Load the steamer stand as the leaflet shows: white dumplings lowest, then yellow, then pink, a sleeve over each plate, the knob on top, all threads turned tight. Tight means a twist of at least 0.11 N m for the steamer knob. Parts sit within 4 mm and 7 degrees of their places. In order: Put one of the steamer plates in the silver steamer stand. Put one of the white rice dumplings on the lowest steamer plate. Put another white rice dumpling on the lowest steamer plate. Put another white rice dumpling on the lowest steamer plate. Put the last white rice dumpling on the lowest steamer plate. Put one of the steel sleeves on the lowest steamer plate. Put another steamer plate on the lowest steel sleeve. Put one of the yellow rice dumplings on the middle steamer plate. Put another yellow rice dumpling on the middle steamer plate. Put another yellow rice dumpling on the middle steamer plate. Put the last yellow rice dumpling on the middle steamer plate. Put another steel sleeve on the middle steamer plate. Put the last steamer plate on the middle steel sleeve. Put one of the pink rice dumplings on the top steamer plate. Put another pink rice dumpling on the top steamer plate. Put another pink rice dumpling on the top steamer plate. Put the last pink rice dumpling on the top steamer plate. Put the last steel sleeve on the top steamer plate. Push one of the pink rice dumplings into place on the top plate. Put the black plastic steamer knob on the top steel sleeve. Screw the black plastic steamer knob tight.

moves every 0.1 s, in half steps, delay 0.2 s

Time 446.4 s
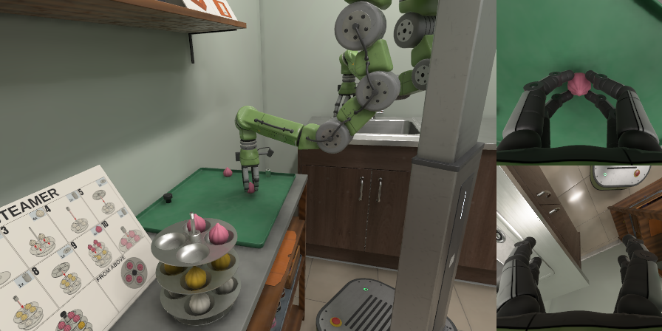C520 R616568620500600500428500431126t518426647i518574647m482574647r482426647e641533553 L497607512500600500511500401015t519516646i518485647m482483646r482517646e563555474

L483442458500528498500
L472450430500546498500
L465458407500560500500
L460462394500570500500
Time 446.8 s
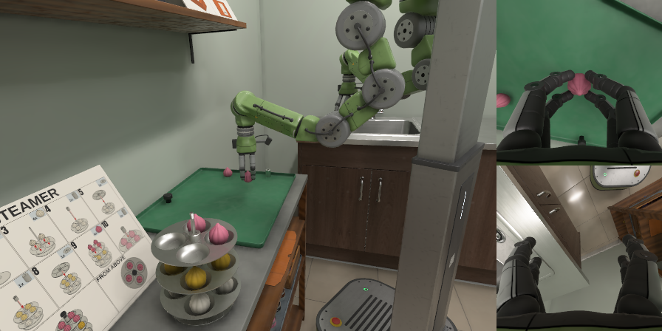C520 R616568621500600500428500431126t518426647i518574647m482574647r482426647e641533553 L492595501500600501485501401014t519515646i518486646m482483646r482517646e562550473

L457464388498576500500
L459464388498576500500
L461466388498576500500
L462466385498578500500
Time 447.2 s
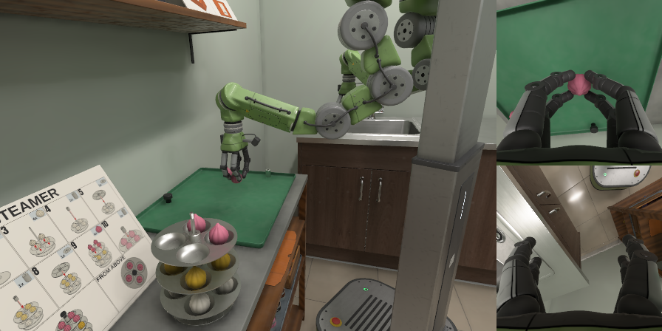C520 R616568620500600500428500431126t518426647i518574647m482574647r482426647e641533553 L483587477500600501434501425012t519515646i518487646m482483646r482516646e558542470

L462466383498578502500
L462466383498578502500
L464468385498578502500e452470467
L464468383500578502500e447474460
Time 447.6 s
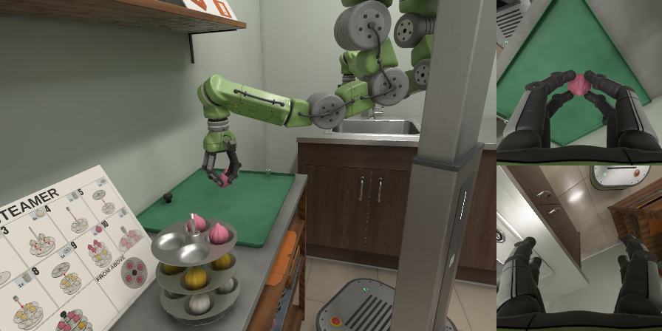C520 R616568620500600500428500431126t518426647i518574647m482574647r482426647e641533553 L476581455500600501406501467011t519514646i518487646m482484646r482516646e550533464

L464468383500578500500
L464468383498578502500
L466468382498578502500
L468468382498580502500
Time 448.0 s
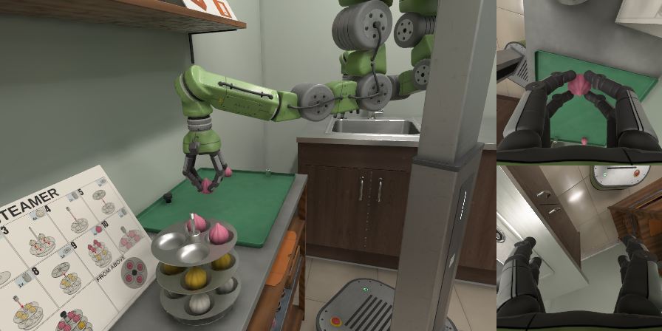C520 R616568620500600500428500431126t518426647i518574647m482574647r482426647e641533553 L467573427501600502405500532011t519514646i518487646m482484646r482516646e539525454

L470472382498580502500
L470476384498578502500e446462434
L475482387498576502500
L482490393498570502500
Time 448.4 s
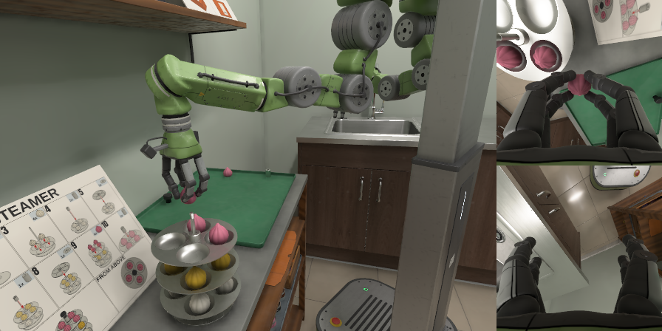C520 R616568620500600500428500431126t518426647i518574647m482574647r482426647e641533553 L460568401502600502439500579011t519514646i518487646m482484646r482516646e527515440

L493500407499560504500
L501512426497548505500
L503518453496530503500
L502520479498514502500
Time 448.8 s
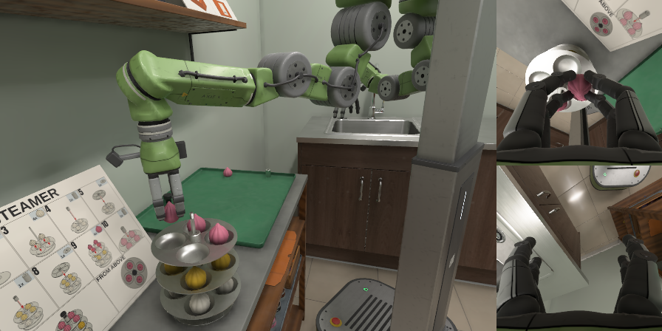C520 R616568620500600500428500431126t518426647i518574647m482574647r482426647e641533553 L458569383501600501476499597011t519514646i518487646m482484646r482516646e521508428

L503512493t500499500i500503499m500504499
Lm500503499r500496499
hold
hold
